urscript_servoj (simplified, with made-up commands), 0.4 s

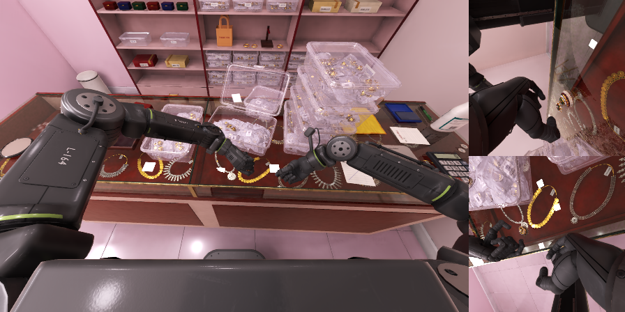R joints 42 68 -59 121 101 -60 102, 376 -137 991, -30 92 -25, 30 -16 -94, 9, tips 14 24 90, 15 55 92, 5 37 62, -8 33 55, -18 32 50. L joints 90 19 -129 84 4 42 -10, 454 -68 940, 28 -79 -54, 95 29 7, 23, tips 13 -15 90, 13 -64 91, 6 -37 63, -8 -34 55, -18 -33 50. Torso joints 791. Head 0 54. Camera 127 -2 1451, 58 0 -82, 0 -100 0
right: servoj([0.7328, 1.1887, -1.0359, 2.1037, 1.7574, -1.0519, 1.7846])
right: rq_move(227)
right: set_thumb([0.014, 0.024, 0.090])
right: set_index([0.015, 0.055, 0.092])
right: set_middle([0.005, 0.037, 0.062])
right: set_ring([-0.008, 0.033, 0.055])
right: set_little([-0.018, 0.032, 0.050])
left: servoj([1.5766, 0.3231, -2.2517, 1.4689, 0.0677, 0.7351, -0.1754])
left: rq_move(183)
left: set_thumb([0.013, -0.015, 0.090])
left: set_index([0.013, -0.064, 0.091])
left: set_middle([0.006, -0.037, 0.063])
left: set_ring([-0.008, -0.034, 0.055])
left: set_little([-0.018, -0.033, 0.050])
set_torso([0.791])
set_head([0.0001, 0.9503])

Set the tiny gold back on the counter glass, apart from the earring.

right: servoj([0.8106, 1.0830, -1.0630, 2.1093, 1.5932, -1.1330, 1.7508])
right: set_index([0.014, 0.055, 0.092])
right: set_ring([-0.008, 0.033, 0.056])
left: servoj([1.8439, 0.5003, -2.3342, 1.7938, -0.0925, 0.6849, -0.0938])
left: rq_move(182)
left: set_ring([-0.008, -0.033, 0.055])
left: set_little([-0.017, -0.033, 0.049])
set_torso([0.793])
